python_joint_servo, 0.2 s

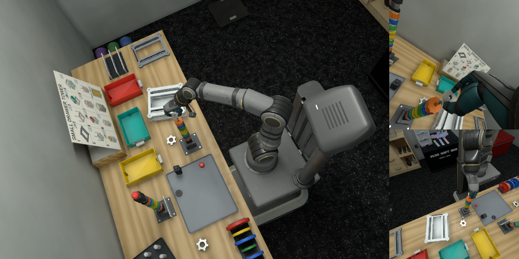R joints 9 -15 -39 113 10 45 -33, 329 -271 1120, 0 0 -100, 92 -39 0, 14, tips 13 22 104, 13 59 106, 6 38 54. Torso joints 556. Base. Camera 290 330 2268, -1 -40 -92, -91 38 -16
arm.servo_j([0.165, -0.262, -0.687, 1.978, 0.168, 0.791, -0.570])
arm.gripper.move(0.014)
arm.move_thumb(0.013, 0.022, 0.104)
arm.move_index(0.013, 0.059, 0.106)
arm.move_middle(0.006, 0.038, 0.054)
torso.move(0.556)
base.move(0.000, 0.000, 0.000)

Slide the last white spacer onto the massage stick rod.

arm.servo_j([0.173, -0.275, -0.682, 2.040, 0.156, 0.739, -0.560])
arm.gripper.move(0.001)
arm.move_thumb(0.014, 0.029, 0.103)
arm.move_index(0.013, 0.052, 0.104)
